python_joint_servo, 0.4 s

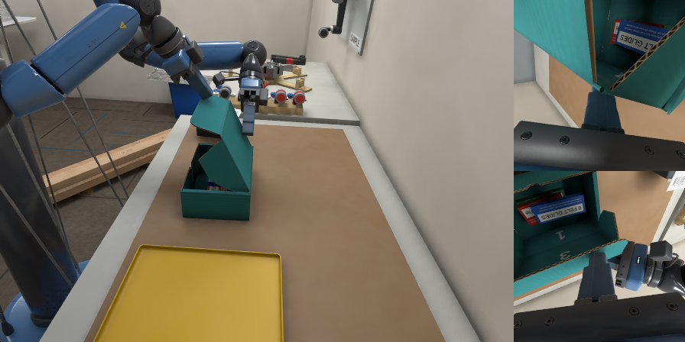R joints -43 -5 127 -6 -88 41, 402 53 260, 47 30 -83, -8 95 30, 0. L joints 1 11 84 48 -94 3, 506 61 164, 0 -74 -67, 0 67 -74, 0. Torso joints 790. Base. Camera 530 -688 512, 1 85 -53, 100 3 5
right.servo_j([-0.749, -0.089, 2.212, -0.100, -1.531, 0.720])
right.gripper.move(0.000)
left.servo_j([0.026, 0.193, 1.459, 0.842, -1.644, 0.046])
left.gripper.move(0.000)
torso.move(0.790)
base.move(0.000, 0.000, 0.000)

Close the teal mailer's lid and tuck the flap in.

right.servo_j([-0.843, -0.220, 2.123, -0.154, -1.324, 0.833])
left.servo_j([0.027, 0.136, 1.493, 0.841, -1.627, 0.031])
